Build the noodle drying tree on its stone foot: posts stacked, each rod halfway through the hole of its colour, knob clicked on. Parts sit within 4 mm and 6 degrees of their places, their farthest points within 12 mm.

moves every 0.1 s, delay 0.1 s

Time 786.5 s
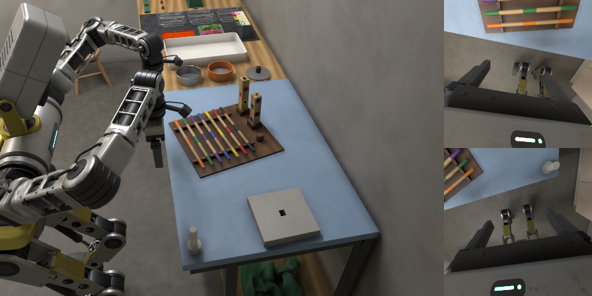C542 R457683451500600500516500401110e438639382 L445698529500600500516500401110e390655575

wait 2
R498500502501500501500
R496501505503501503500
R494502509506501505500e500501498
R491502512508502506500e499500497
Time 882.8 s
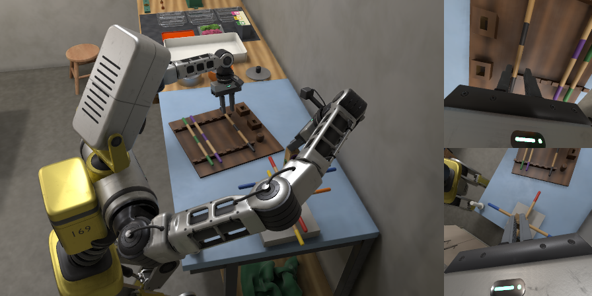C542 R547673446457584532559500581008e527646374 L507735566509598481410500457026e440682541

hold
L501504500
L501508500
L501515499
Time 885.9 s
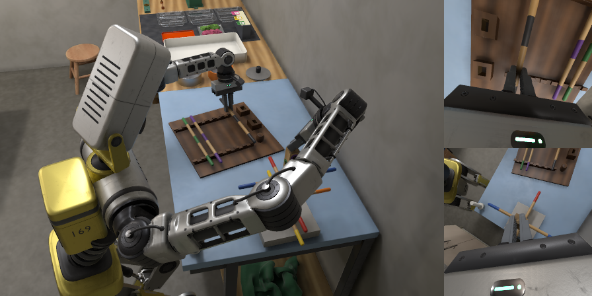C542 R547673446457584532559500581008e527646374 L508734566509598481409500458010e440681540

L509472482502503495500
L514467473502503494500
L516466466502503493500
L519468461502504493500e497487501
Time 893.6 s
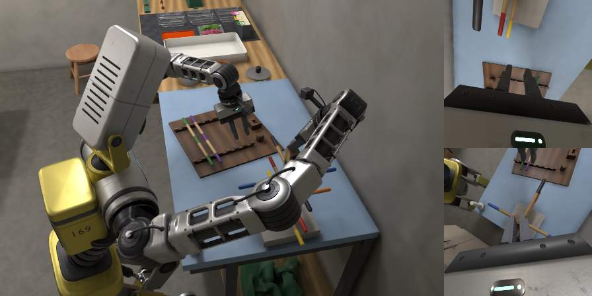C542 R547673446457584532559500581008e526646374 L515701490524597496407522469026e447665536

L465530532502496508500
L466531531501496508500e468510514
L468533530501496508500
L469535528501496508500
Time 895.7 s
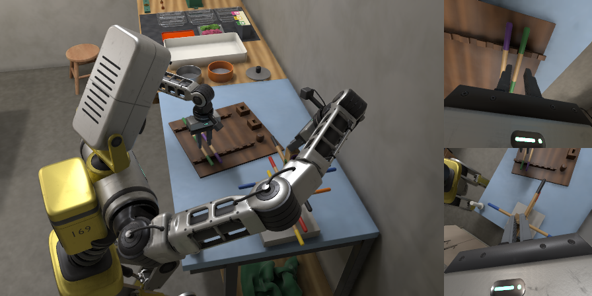C542 R547673446457584532559500581008e526646374 L485736516500600500409500458026e420679547

L501518499499500499500
L500518500
L500516500500500500500
L501510500
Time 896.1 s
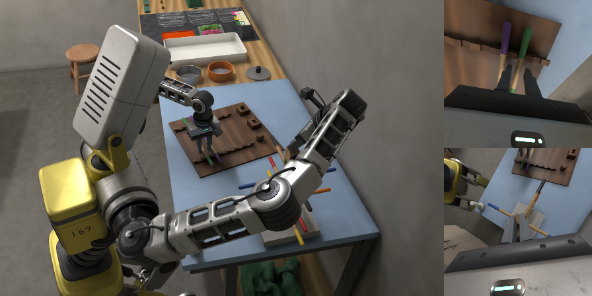C542 R547673446457584532559500581008e526646374 L485743516500600500409500458026e419681546

L501506500
hold
hold
L501500500500500500474
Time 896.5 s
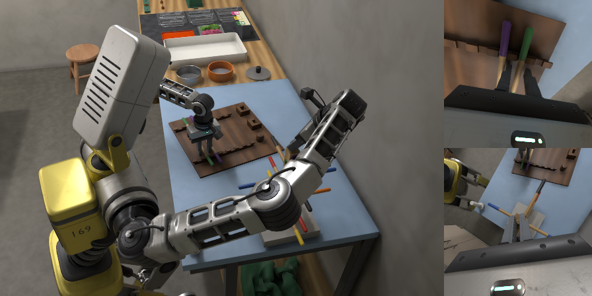C542 R547673446457584532559500581008e527646374 L485746516500600500409500458026e420683546

hold
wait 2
L500500500
L500496500
L500491500
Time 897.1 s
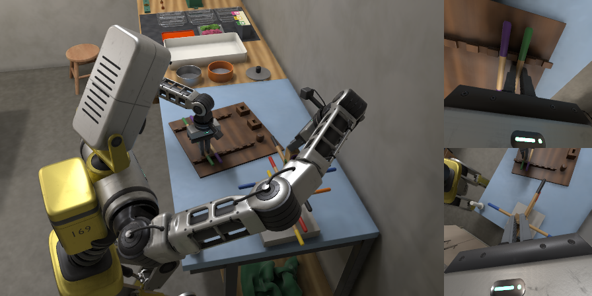C542 R547673446457584532559500581008e526646374 L485745516500600500409500458010e420683546

L501482500e499489501
L501476500e499487501
L500478500
L500485500
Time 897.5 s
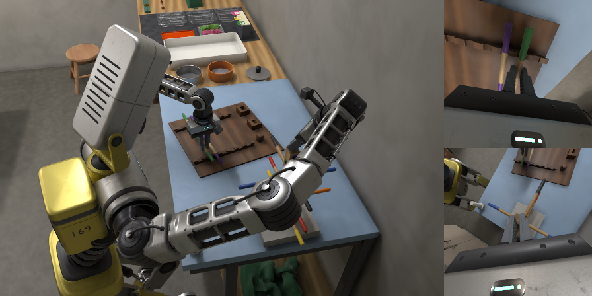C542 R547673446457584532559500581008e527646374 L485738516501600500409501457010e420679547

L501492501
hold
hold
hold
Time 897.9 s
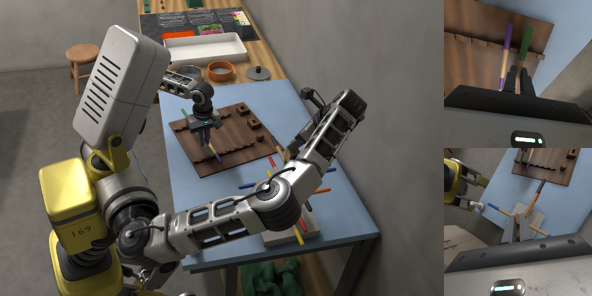C542 R547673446457584532559500581008e526646374 L485734516500600500409500457010e419678547

hold
L500496499500502500500
L500491498500505499500
L501483497501508498500
L501476494501512498500
L501470489501516497500
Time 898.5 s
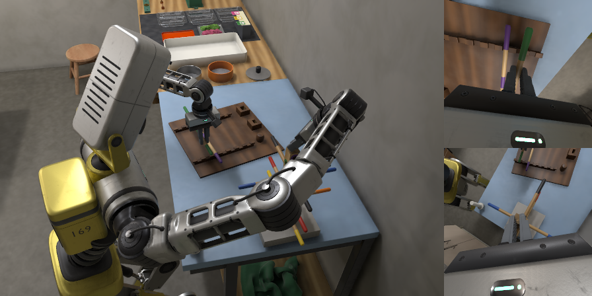C542 R547673446457584532559500581008e526646374 L485730515502600500407502464010e419677547

L500468484501518496500
L500469480501519496500
L500471476500519497500
L500474472500519497500
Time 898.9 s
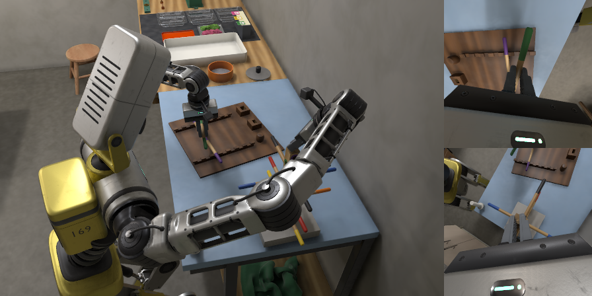C542 R547673446457584532559500581008e526646374 L485717509508600501401508488010e420672546

L499477469500519496500
L499479468499518496500e511486496
L499481467499518496500e514488495
L499483465499519496500e517491494
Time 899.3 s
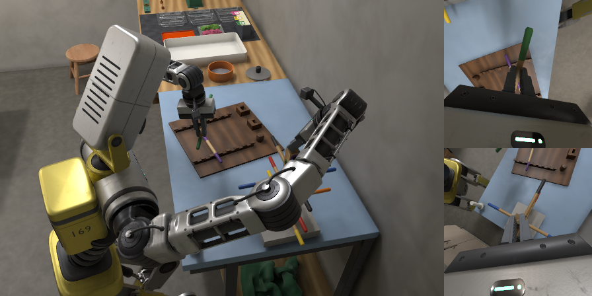C542 R547673446457584532559500581008e527646374 L484707496513599498402513516010e425667545

L499485464498519497500e519492493
L499486463498519497500e520489491
L500487462498519497500
L500488462497518496500
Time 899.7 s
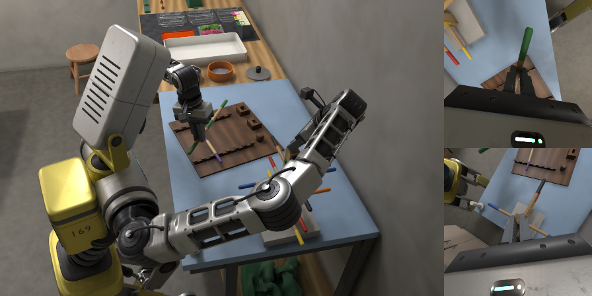C542 R547673446457584532559500581008e527646374 L484700481517598492411518542010e433663542

L499489462497518497500
L499490461497519497500
L500491461497519497500
L500492461497519497500
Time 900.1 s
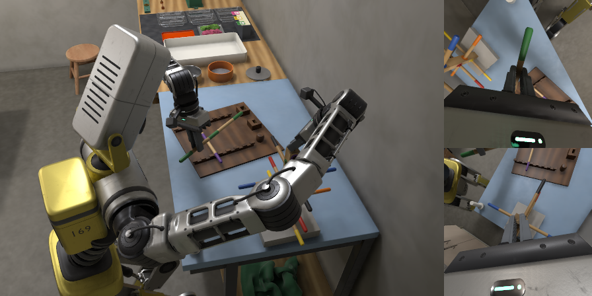C542 R547673446457584532559500581008e527646374 L483695464518597484427524564010e443660536

L500492461496518497500
L500493461496518498500e524496480
L501494461496519498500e524496478
L503495461496519498500e524498477
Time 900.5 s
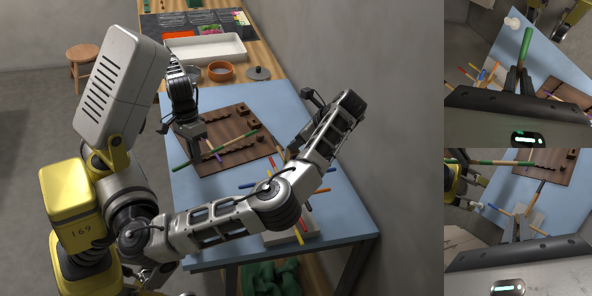C542 R547673446457584532559500581008e527646374 L483691448517595474448530580010e454658529

L506495463496518498500
L509497470497515499500
L511498478497512499500
L512499488498508499500
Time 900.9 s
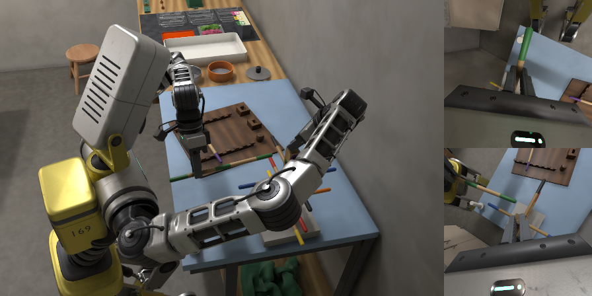C542 R547673446457584532559499581008e527646374 L485689432511594466471535589010e464658519

L511499495
L508500500500501500500
L505500501
hold
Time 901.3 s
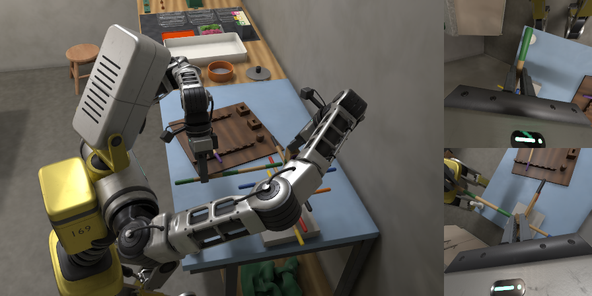C542 R547673446457584532559500581008e527646374 L489689429509593464478537590010e467660516

L502501500
hold
L501500500
hold
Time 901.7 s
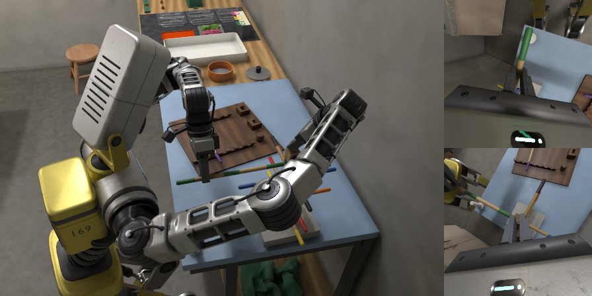C542 R547673446457584532559500581008e527646374 L490689429509593464478537590010e467660516

L501499500
L503499500
L505500501
L506500501
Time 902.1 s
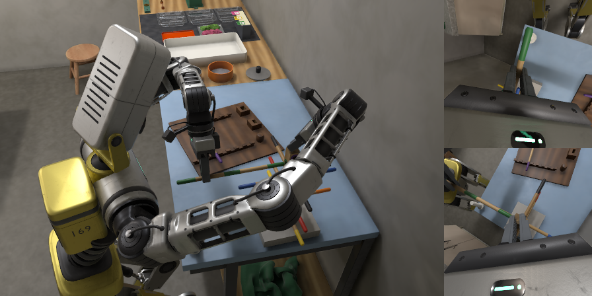C542 R547673446457584532559500581008e527646374 L490689429509593464478537590010e467660515

L506500501
L506500501
L506501502
L506500502
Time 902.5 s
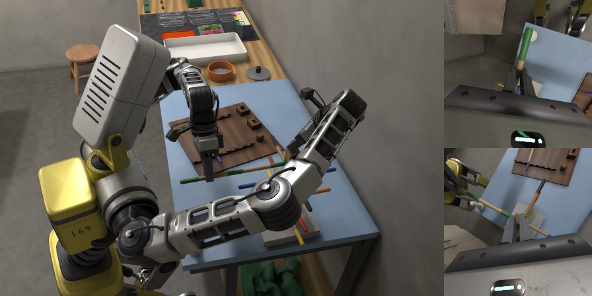C542 R547673446457584532559500581008e527646374 L493689430509593464478537590010e468660515

L506500502
L504500501
hold
hold
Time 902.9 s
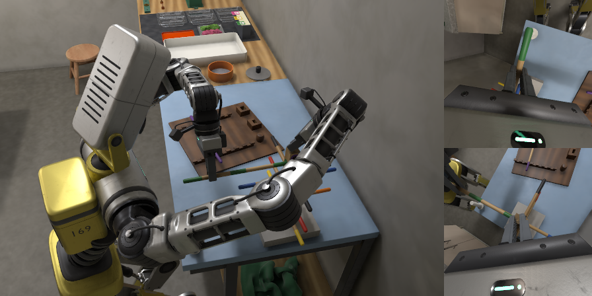C542 R547673446457584532559500581008e527646374 L494689430509593464478537590010e468660515

L504500501
L508500502
L516501503
L523501505
L530500507e503501496
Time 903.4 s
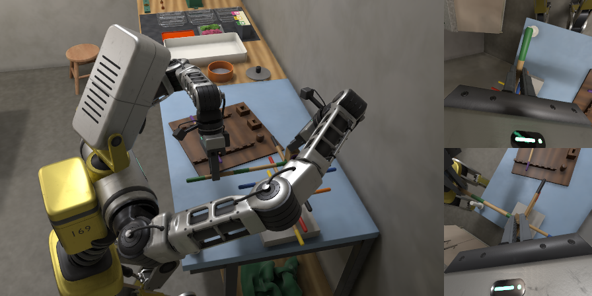C542 R547673446457584532559500581008e527646374 L497689431509593464478537590010e468661515

L534500508e504500494
L536500508e505501492
L536501508e506503491
L536501509e507502489
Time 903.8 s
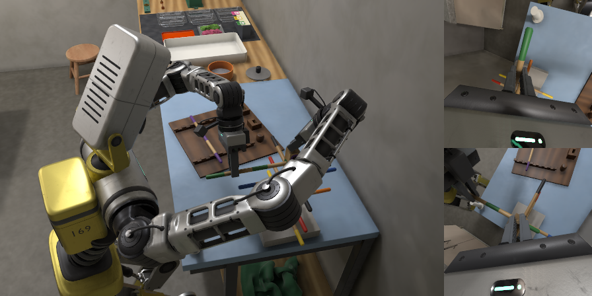C542 R547673446457584532559500581008e527646374 L511688434509593464478537590010e470662512

L536501509e507501488
L532501508e507500487
L528500507e506498487
L520500505
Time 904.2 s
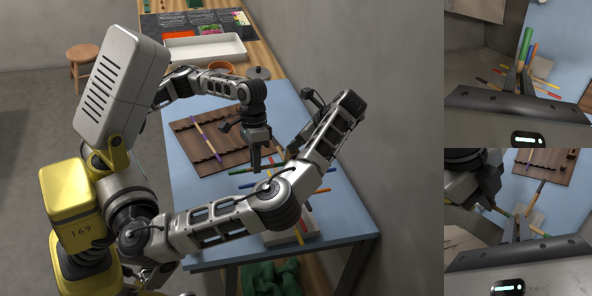C542 R547673446457584532559500581008e527646374 L525689438509593464478537590010e474662507

L513500502
L506500501
hold
hold
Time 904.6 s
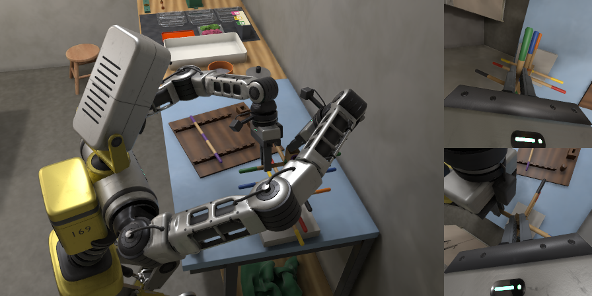C542 R547673446457584532559500581008e526646374 L531688439509593464478537590010e475662503

L501501500499500500516
hold
hold
hold
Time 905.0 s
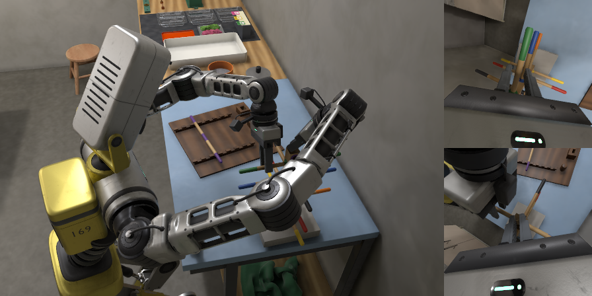C542 R547673446457585532559500581008e526646374 L531689439509593464478538590026e475662504

L500498501500499500500
L499495503
L496490508501497501500
L491487515501494501500
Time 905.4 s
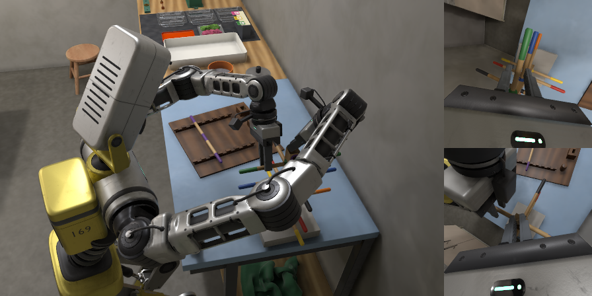C542 R547673446457584532559500581008e526646374 L531687440509593464477537590026e475662504

L485488524502491502500
L480493533502487503500
L478500539502484504500e477498534
L478507542502482504500e474500535
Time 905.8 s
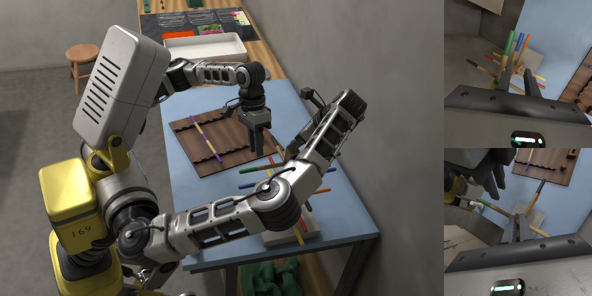C542 R547673446457584532559500581008e526646374 L523683451512594468462534586026e469660512

L478512543503482505500e472503534
L479514544503482505500
L480515543502482505500
L481517543501482505500
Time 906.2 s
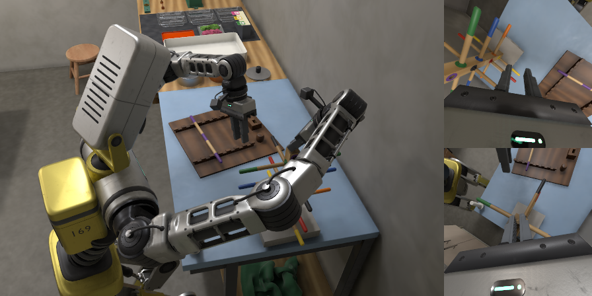C542 R547673446457585532559500581008e527646374 L514687470514596475438529573026e457661527

L481518543501482505500
L481518543502482505500e467508522
L481519543501483505500e467507519
L482519542500483505500e467508517
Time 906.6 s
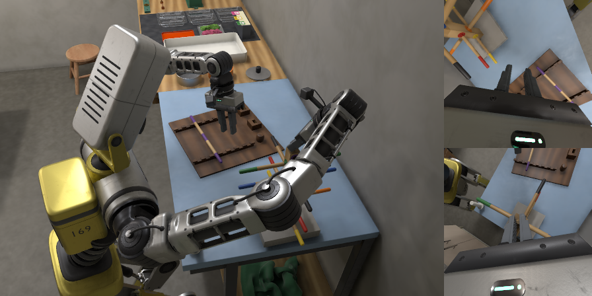C542 R547673446457584532559500581008e527646374 L505695488514597480419523554026e444665537

L482520542500482505500
L482520542500482505500
L482521542500482505500
L483521542500482505500
